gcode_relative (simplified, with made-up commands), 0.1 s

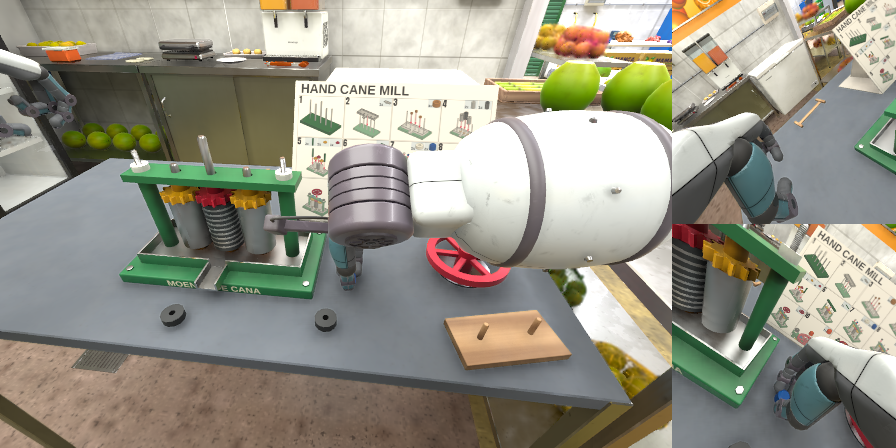R 643 37 24, 0 -1 -100, 100 4 0, 11, tips 22 42 153, 35 73 154, 8 75 154. L 742 615 215, 0 0 -100, -97 26 0, 17, tips 25 -32 134, 25 -84 136, 9 -54 93. Base. Head 7 36. Camera 278 11 397, 80 11 -59, 13 -99 0

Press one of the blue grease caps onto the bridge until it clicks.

T1 G91 G1 X0.0 Y0.0 Z0.0 A0.0 B0.0 C0.0 S0.0
T2 G91 G1 X0.0 Y0.0 Z0.0 A0.0 B0.0 C0.0 S17.2
